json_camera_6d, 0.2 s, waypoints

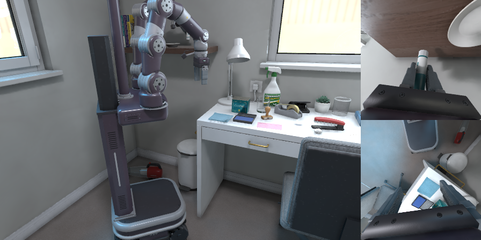R 109 -215 1219, 3 93 37, -29 -34 89, 94. L 57 -627 1610, 54 50 68, -65 -27 71, 27. Camera 1252, -3 -93 -37
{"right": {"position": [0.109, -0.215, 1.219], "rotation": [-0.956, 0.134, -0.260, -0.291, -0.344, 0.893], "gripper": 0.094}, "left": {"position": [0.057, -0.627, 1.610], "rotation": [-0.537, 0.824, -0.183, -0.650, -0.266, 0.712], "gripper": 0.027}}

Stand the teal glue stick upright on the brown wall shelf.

{"right": {"position": [0.109, -0.215, 1.219], "rotation": [-0.956, 0.134, -0.260, -0.291, -0.344, 0.893], "gripper": 0.094}, "left": {"position": [0.057, -0.624, 1.653], "rotation": [-0.479, 0.847, -0.232, -0.727, -0.234, 0.646], "gripper": 0.000}}
